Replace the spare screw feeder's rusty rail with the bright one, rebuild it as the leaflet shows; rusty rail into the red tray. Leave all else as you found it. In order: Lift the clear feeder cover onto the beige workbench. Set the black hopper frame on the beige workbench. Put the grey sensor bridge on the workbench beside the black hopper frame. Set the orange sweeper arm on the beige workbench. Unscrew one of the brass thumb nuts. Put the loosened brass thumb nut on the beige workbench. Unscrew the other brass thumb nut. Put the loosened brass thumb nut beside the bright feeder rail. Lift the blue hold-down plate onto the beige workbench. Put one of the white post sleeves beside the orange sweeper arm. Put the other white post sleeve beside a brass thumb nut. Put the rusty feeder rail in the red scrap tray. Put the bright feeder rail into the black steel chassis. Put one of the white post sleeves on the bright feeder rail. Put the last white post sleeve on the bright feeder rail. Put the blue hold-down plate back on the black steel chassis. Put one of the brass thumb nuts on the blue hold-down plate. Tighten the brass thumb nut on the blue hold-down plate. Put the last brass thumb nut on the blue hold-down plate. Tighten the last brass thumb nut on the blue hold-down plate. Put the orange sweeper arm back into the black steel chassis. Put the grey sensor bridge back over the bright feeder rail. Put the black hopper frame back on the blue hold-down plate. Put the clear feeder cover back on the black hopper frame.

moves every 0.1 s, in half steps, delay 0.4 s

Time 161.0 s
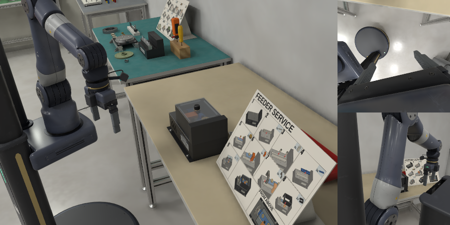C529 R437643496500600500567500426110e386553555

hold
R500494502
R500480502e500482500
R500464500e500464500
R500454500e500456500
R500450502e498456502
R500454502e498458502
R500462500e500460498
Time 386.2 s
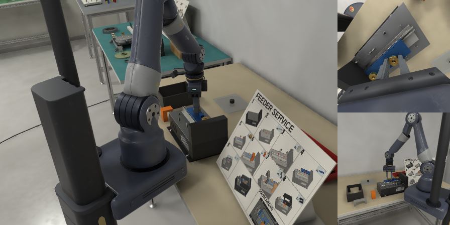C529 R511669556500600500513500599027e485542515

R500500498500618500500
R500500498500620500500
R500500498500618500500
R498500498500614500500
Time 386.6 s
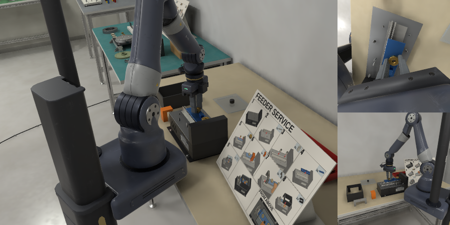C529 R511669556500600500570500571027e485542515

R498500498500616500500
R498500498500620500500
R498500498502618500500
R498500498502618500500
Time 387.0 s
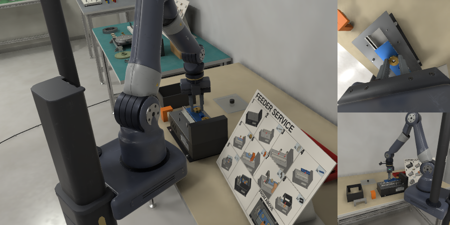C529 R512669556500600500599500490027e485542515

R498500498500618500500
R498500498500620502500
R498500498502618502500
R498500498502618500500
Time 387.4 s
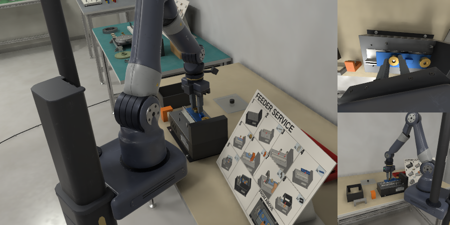C529 R512669556501600500554500416027e485542515

R498500498500618500500
R498500498502616500500
R498500498502616500500
R500498498500490500500
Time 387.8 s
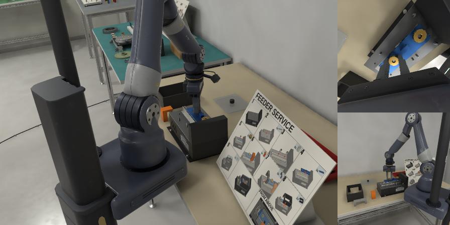C529 R512669556500600500467500405027e485542515

hold
hold
hold
hold
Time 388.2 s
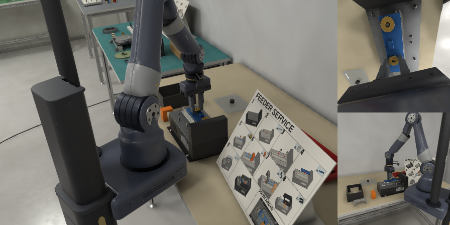C529 R512669556500600500411500454027e485542515

R500498498500500500510
R500500498500500500509
hold
hold
R500498498
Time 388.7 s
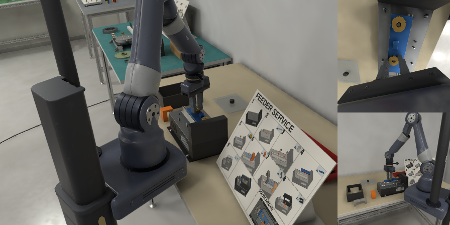C529 R512669556500600500426500433027e485542515

R500484498
R498466500500498500513
R486466510500488500500
R473474527500474500500
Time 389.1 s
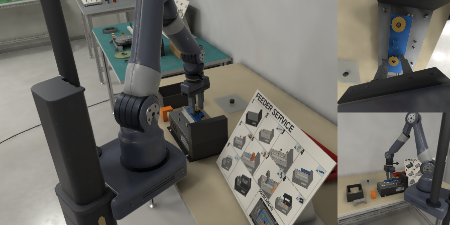C529 R511669556500600500426500433036e485542515

R451484549500460500500
R434490568500446500500
R424498576500438500500
R420502578500434502500
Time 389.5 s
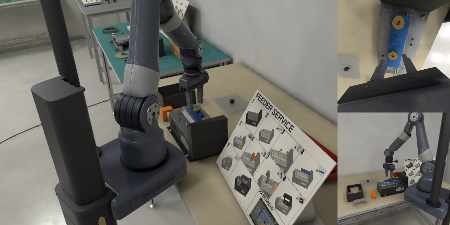C529 R509664558501600500430500428049e482540512

R420512578500434502500
R422526576500436500500
R435546563500440500500
R453564547500444502500
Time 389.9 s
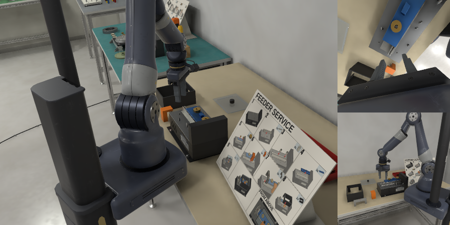C529 R495662573501600500466500406049e477541517

R475564527500454502500
R490548508502470502500
R498526500502484502500
hold
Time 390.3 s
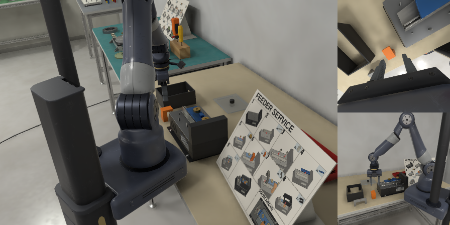C529 R479670588501600499513499401049e472547530

hold
hold
hold
R500512498
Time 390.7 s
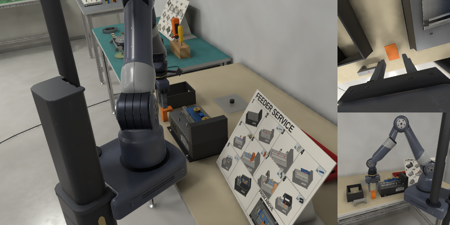C529 R477678590500600500532500405049e471553539

R500526498
R502534498
R502534498
R502530498
R500520498
R500512498
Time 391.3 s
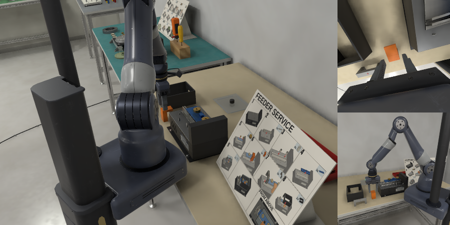C529 R477681590500600500532500405049e472554541

R500506498500502500460
R500502498500502500460
R500500498500500500460
R500500498500500500465
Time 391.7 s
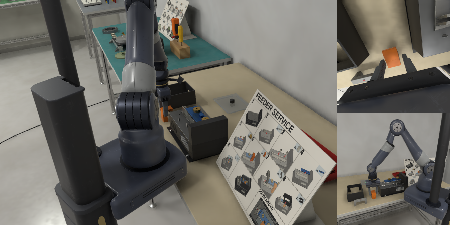C529 R477688590500600500532500405049e472558546

hold
hold
hold
hold
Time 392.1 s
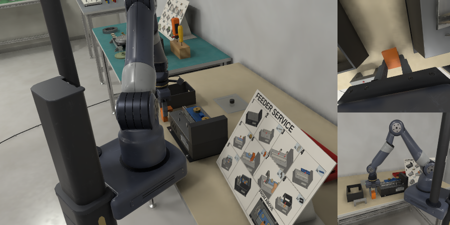C529 R477689590500600500531500405034e472559546

R502476496
R504448494
R510422482
R517408464
R529414439
R540434417
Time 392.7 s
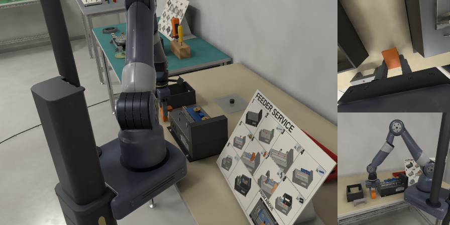C529 R477687590500600499531499405033e472558545

R550456401
R554480395500498498500
R556492391
R554498393
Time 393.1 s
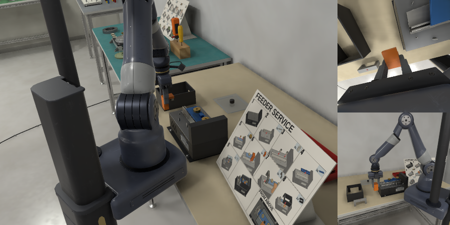C529 R481669583500600500531500405033e473546529

R548502405
R538504423
R529506445
R519506464
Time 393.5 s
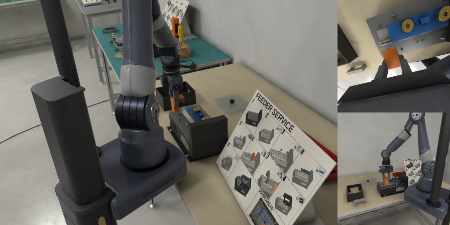C529 R492663561500600501532500405033e475538511

R510504482
R504502494
hold
hold
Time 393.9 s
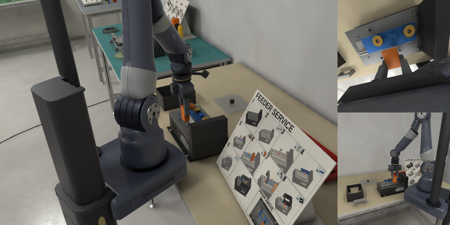C529 R501664544500600500532500405033e476536502

hold
R500502498
R500506498
R500508498
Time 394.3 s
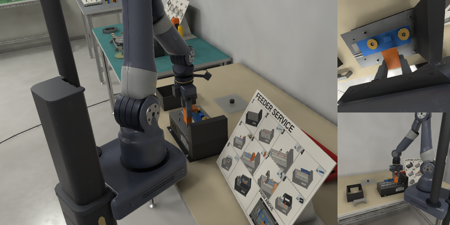C529 R502665541501600500532500405033e476536502

R500510500
R500510500
R500510498
R500510498
R502510500
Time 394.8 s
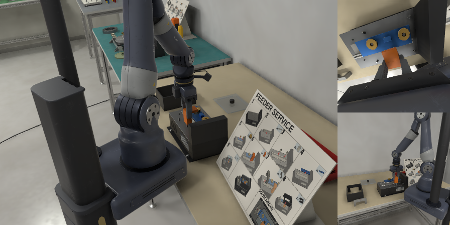C529 R502666541501600500532500405033e477537503

R502510498
R502510498
R502510498
R502510498
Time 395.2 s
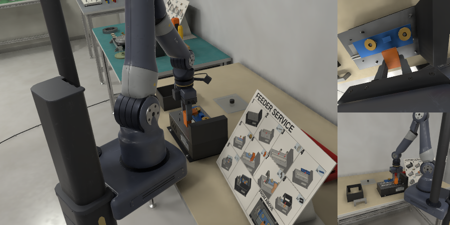C529 R502668541500600500532500405033e478537505

R502510498
R502510498
hold
R502500498500500500500
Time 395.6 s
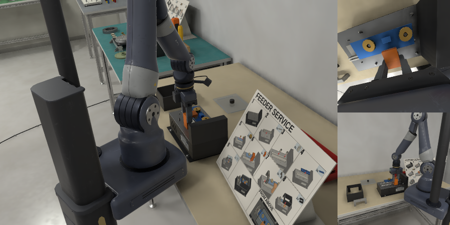C529 R502671541500600500532500405033e480538507

hold
hold
hold
hold
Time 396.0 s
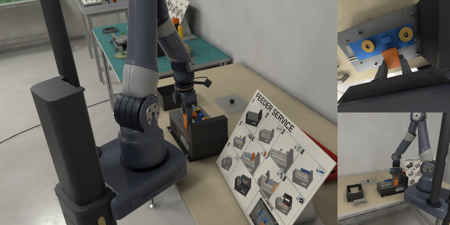C529 R502672541500600500532500405033e481538508

hold
R502500498500500500510
R502500498500500500509
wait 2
R500496500
R500478500
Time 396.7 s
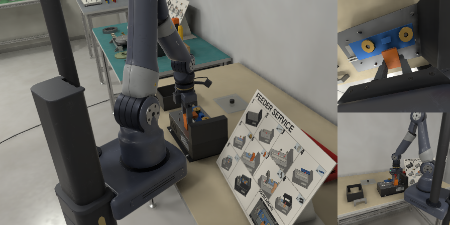C529 R502672541500600500532500405038e481538508

R500458500500500500540
R494454506500500500540
R486462520500500500540
R471476549500500500540
